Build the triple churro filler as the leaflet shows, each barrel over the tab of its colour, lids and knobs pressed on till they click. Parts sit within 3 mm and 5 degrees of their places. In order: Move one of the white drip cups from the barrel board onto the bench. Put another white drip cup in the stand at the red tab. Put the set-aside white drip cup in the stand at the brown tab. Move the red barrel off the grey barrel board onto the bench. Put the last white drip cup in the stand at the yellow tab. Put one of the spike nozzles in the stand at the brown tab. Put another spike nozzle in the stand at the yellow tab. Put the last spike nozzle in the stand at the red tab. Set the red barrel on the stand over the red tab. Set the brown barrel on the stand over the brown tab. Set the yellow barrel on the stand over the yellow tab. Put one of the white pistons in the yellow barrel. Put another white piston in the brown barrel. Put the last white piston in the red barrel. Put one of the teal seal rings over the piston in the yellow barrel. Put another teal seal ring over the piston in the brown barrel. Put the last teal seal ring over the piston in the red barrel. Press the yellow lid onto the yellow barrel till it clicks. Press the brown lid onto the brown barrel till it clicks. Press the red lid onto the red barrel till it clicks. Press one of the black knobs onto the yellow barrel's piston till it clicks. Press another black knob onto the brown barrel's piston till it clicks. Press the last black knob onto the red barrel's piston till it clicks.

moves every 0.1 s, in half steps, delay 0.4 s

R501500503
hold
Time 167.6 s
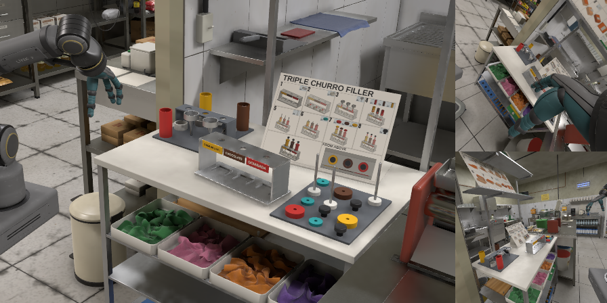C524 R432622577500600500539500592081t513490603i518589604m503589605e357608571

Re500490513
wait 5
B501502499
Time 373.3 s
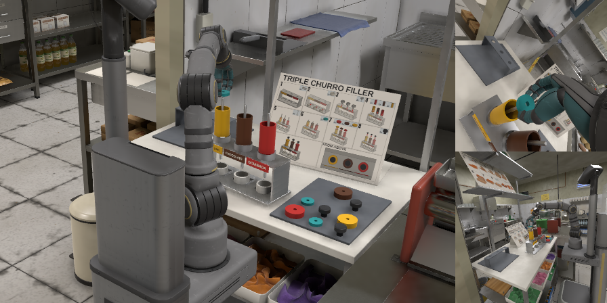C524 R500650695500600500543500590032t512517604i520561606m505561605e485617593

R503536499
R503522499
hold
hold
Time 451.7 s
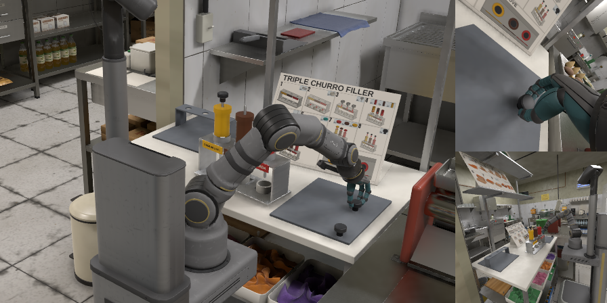C524 R599713641499600500576500565027t513520604i520559605m505559605e531630574

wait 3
R500484500
R499462502
R495426502500496500500
R487394506500494500500
R476370513500490500500
R462360518500490500500
R446360527500488500500
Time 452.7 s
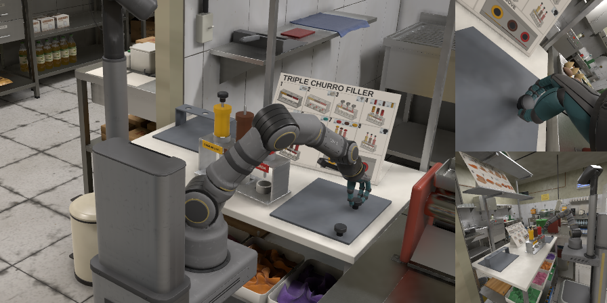C524 R599711641499600500576500565027t513519604i520559605m505559605e530630574

R433364533500486500500
R417374541500486500500
R407384545499486502500t500510498i500495499e429466515
R397396550499484502500
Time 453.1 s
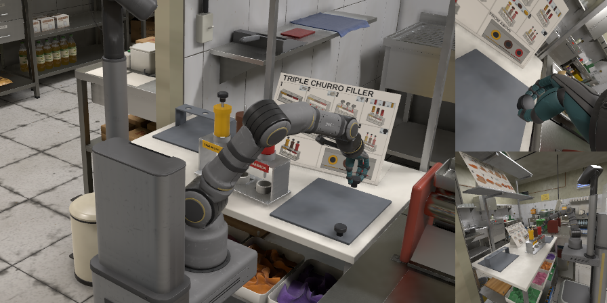C524 R595692643500600500573500568027t513519604i520559605m505559605e525626571

R389406556499484502500
R381418559499484502500
R377426560499486502500
R371436562499486502500
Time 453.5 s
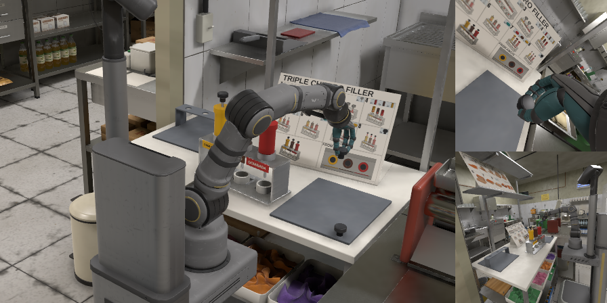C524 R583673649500600500569499573027t513519604i520559605m505559605e515621571

R370440562499486502500
R367444563499486502500
R367446563500486500500e490498505
R366448565500486500500e489498513
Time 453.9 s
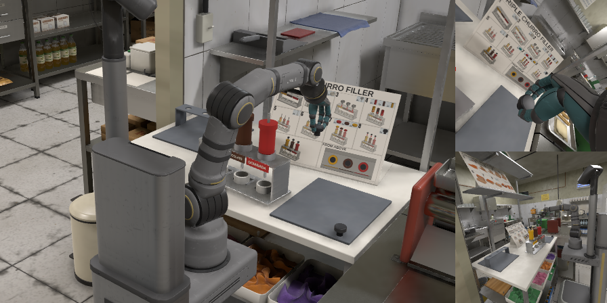C524 R565660657500600500563500578027t513520604i520559605m505559605e504617573

R369448564500484500500
R374450561500486500500
R382454557499486502500
R400470549501488503500
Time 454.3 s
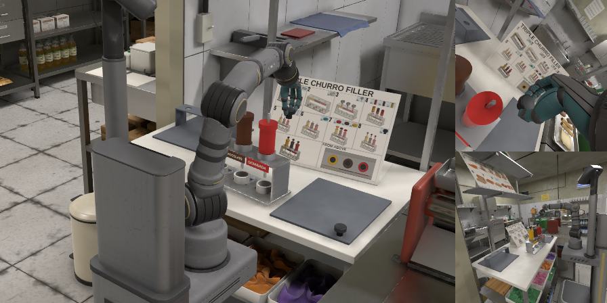C524 R545651667500600500557500582027t513520604i520559605m505559605e500616573

R420488539501490503500
R446506527502492501500
R467518516500494500500
R484522509
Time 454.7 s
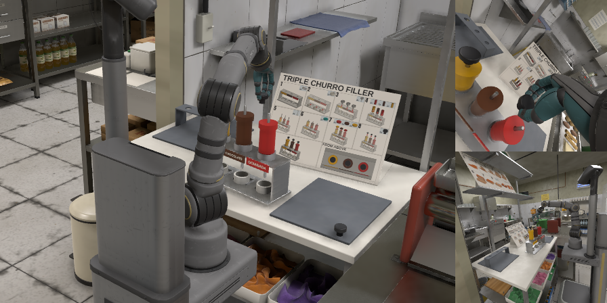C524 R526644676500600500551500586027t513520604i520559605m505559605e498616577

R492518504
R499512502
hold
hold
